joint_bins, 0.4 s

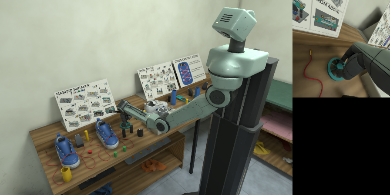R joints 75 40 57 -32 -77 60, 175 -713 30, 0 0 -100, -68 -73 0, 11, tips 19 33 148, 21 74 150, 8 52 86, -13 48 76. Torso joints 632. Base. Camera 837 419 952, -54 -70 -47, -79 62 -1

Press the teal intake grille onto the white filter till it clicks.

133 122 168 133 101 106 0 128 127 128 128 128 128 128 129 124 128 129 124 128 128 128 128
